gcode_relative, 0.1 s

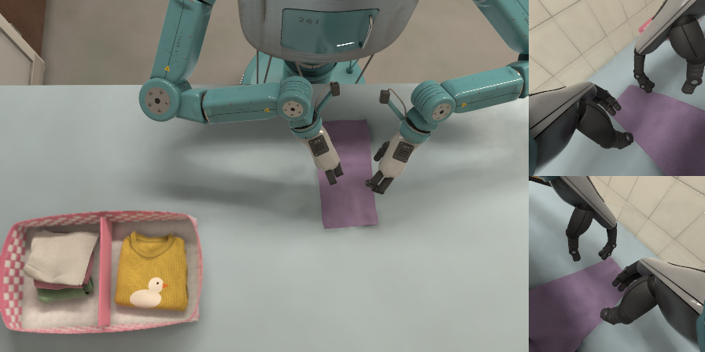R 415 13 847, -7 18 -98, 93 37 0, 48, tips 15 15 124, 21 79 126, 4 79 126. L 438 118 846, 1 -22 -98, -96 28 -7, 49, tips 15 -15 124, 21 -78 125, 4 -78 125. Base. Camera 741 -132 2042, -23 0 -97, -1 100 0

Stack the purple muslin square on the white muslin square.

T1 G91 G1 X3.3 Y-0.5 Z-4.6 A0.2 B-0.4 C-2.3 S48.2
T2 G91 G1 X-3.5 Y-1.4 Z-4.0 A-0.1 B0.3 C2.1 S48.3
